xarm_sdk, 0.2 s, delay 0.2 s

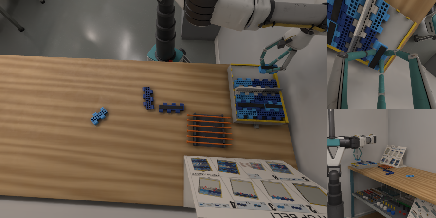R 677 -207 111, 0 0 -100, -49 87 0, 24, tips 0 -24 198, 13 8 199, -13 8 199. Base. Camera 511 -807 682, -19 28 -94, 84 55 0
arm.set_servo_cartesian([677.0, -207.4, 110.6, -180.0, -0.3, -150.4])
arm.set_gripper_position(115)
arm.move_thumb(0.0, -23.9, 198.3)
arm.move_index(13.2, 7.8, 199.5)
arm.move_middle(-13.3, 7.7, 199.5)
base.move(0.0, 0.0, 0.0)

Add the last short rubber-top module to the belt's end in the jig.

arm.set_servo_cartesian([694.4, -192.8, 81.6, -179.6, 0.1, -150.3])
arm.set_gripper_position(44)
arm.move_thumb(0.0, -14.9, 196.3)
arm.move_index(-3.7, -0.6, 193.4)
arm.move_middle(4.7, 0.7, 192.5)
base.move(0.0, -0.1, 0.0)
